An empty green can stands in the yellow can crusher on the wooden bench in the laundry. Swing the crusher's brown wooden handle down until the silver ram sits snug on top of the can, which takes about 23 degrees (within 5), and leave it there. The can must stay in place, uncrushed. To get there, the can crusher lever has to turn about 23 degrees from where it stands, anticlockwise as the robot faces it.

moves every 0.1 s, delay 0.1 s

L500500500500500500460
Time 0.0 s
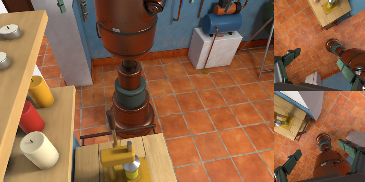C548 R426608457500600500417500556138e371553527 L573591444500600500417500556138e489533472

L497501498500500500460
L491502493500499500460
L482504485499498500460
L474506478499497501460
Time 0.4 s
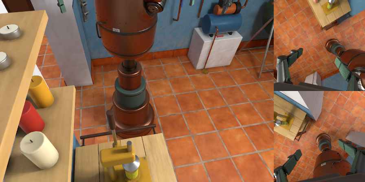C548 R426608457500600500417500556138e371553527 L572591443500600500417500556121e488534471

L465508470498497501463e476517494
L458510464498496501500e472521493
L453511459497496501500e469524493
L450512458497495502500e469527492
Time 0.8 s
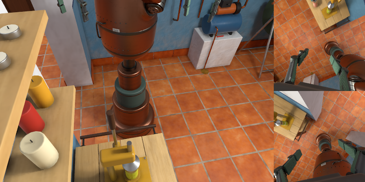C548 R426608457500600500417500556138e371553527 L560594432500600498415501552085e480540468

L450513457497495502500e470528492
L450514456497495502500e472529492
L450514456497496502500e474529492
L450514456497496502500e477528493
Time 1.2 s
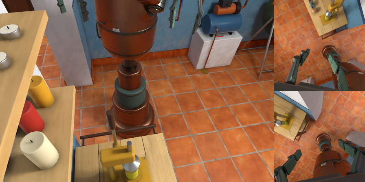C548 R426608457500600500417500556138e371553527 L541600415498600495412501547080e467552464

L450514455497496502500e479528493
L451514455497495502500e481528493
L451515455497495502500e484524495
L451515455496495502500e488514501
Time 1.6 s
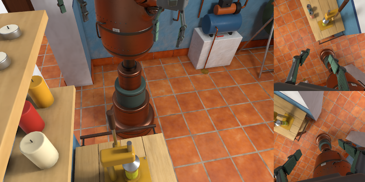C548 R426608457500600500417500556138e371553527 L526604402498600493409501542080e462560462

L451516455496495502500e491511501
L452516455496495502500e492514497
L453516455496495502500
L453517454496496502500
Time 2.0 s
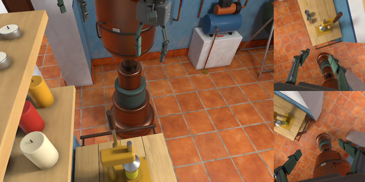C548 R426608457500600500417500556138e371553527 L510610386497599490407501537080e458565462

L453519453497496502500
L454520453497496502500
L456522454497495502500e503512487
L458523453496495502500e506507488
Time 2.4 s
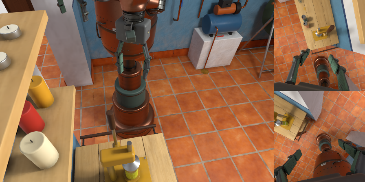C548 R426608457500600500417500556138e371553527 L494616370496599487405501532080e457574456

L462523456496496502500e508506486
L469523460e510506484
L477520468
L486517475
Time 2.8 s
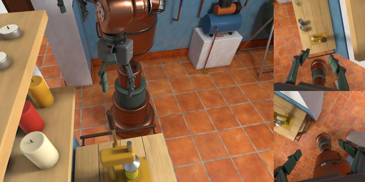C548 R426608457500600500417500556138e371553527 L480626354496599485404500528080e460577450

L492512484
hold
hold
hold
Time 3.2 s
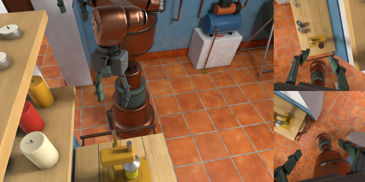C548 R426608457500600500417500556138e371553527 L478629350495599484404500528080e462579447

hold
hold
L499505496500500500462
L498511492
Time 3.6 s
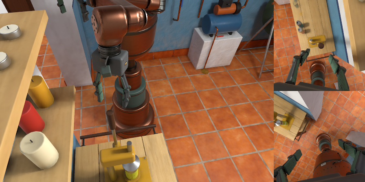C548 R426608457500600500417500556138e371553527 L478629350495598483404500528080e461579447

L496521486
L495528481
L495534480
L496535481
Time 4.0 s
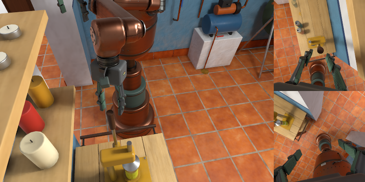C548 R426608457500600500417500556138e371553527 L477636345495599484404500528051e463583444

L497530487
L498524492
L498514496
hold
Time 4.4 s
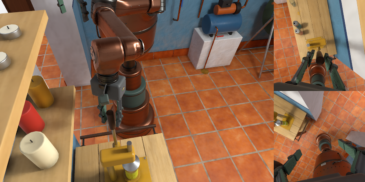C548 R426608457500600500417500556138e371553527 L476646340495599484404500528042e465589440

hold
L500499501499500500460
L500499501499500500460
L500499501500500500460
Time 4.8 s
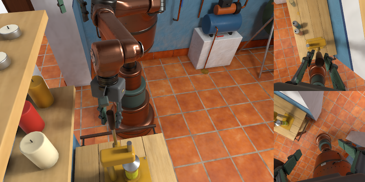C548 R426608457500600500417500556138e371553527 L476647340495598483404500528040e464590440

L500499500500500500463
L501500500
hold
hold
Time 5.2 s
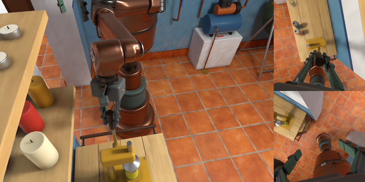C548 R426608457500600500417500556138e371553527 L476647340495598483404500528026e464590440

hold
L501500500
L505500501499500503500
L510500502499500505500
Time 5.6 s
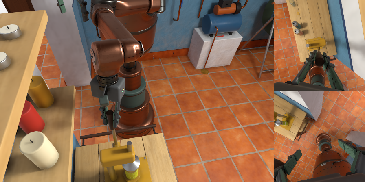C548 R426608457500600500417500556138e371553527 L476647340495598483404500528025e464590440

L516501503498500509500
L521502504498500511500
L526503505498500513500
L528504505498500514500
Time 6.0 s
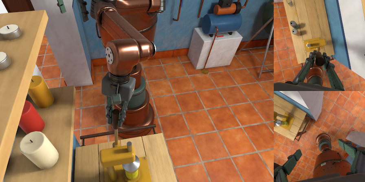C548 R426608457500600500417500556138e371553527 L481648341484597481405490528025e465588440

L529506505498500515500
L528507505498500514500e518488491
L525507504498499513500
L521507504498499511500
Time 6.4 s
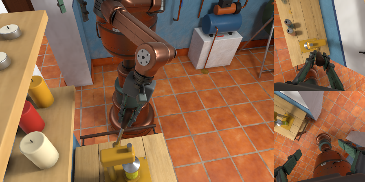C548 R426608457500600500417500556138e371553527 L491649343467592478408474530025e470584437

L517506503499499508500
L513505502499499506500
L510504502500499505500
L509504501500499504500
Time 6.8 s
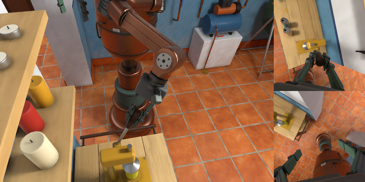C548 R426608457500600500417500556138e371553527 L496651344457587476411465530025e475582435

L507503501500499503500
L505503501
hold
L502501500500499500500
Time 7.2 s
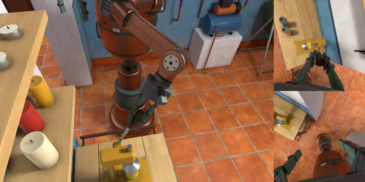C548 R426608457500600500417500556138e371553527 L498652345454585476413461530025e477582433

hold
hold
L501500500500500500500
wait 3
L501500500500500500523
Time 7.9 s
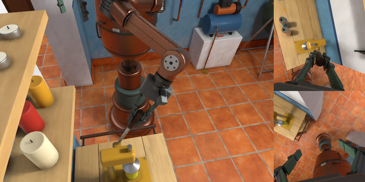C548 R426608457500600500417500556138e371553527 L498652345454585475413461530025e477582433

hold
hold
hold
hold
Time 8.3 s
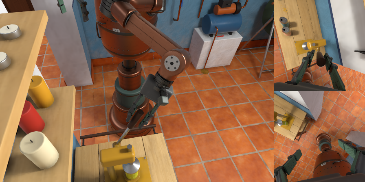C548 R426608457500600500417500556138e371553527 L499652344454585475413461530046e478582433

hold
L500499501500500500540
L504492503500500500540
L510483506500499500540
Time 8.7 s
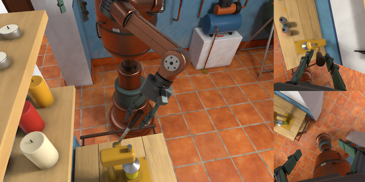C548 R426608457500600500417500556138e371553527 L499652345454585475413461530055e478582433

L519467510500499500540
L525454514500500500538
L530445516
L531444517
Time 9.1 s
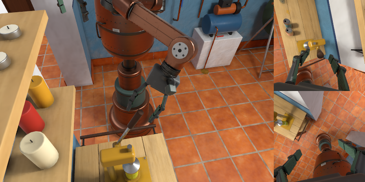C548 R426608457500600500417500556138e371553527 L505641348454585475413461530085e479576434

L528450515
L522460512
L513475507
L506488504
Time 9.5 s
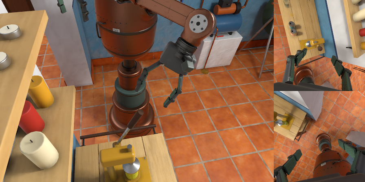C548 R426608457500600500417500556138e371553527 L514625353454585475413461530100e485567437

hold
hold
L500499500
hold
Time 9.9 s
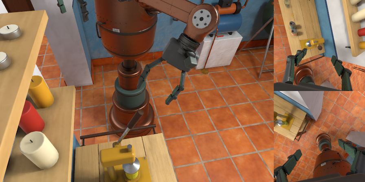C548 R426608457500600500417500556138e371553527 L515623353454585475413461530100e486565437

hold
hold
hold
hold
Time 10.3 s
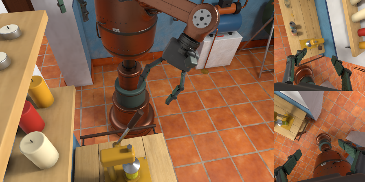C548 R426608457500600500417500556138e371553527 L515623353454585475413461530100e486565437

hold
hold
hold
hold
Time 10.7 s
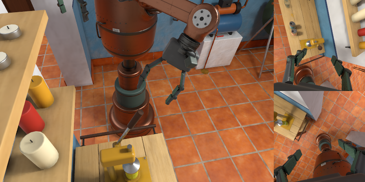C548 R426608457500600500417500556138e371553527 L515623353454585475413461530100e486565437

done
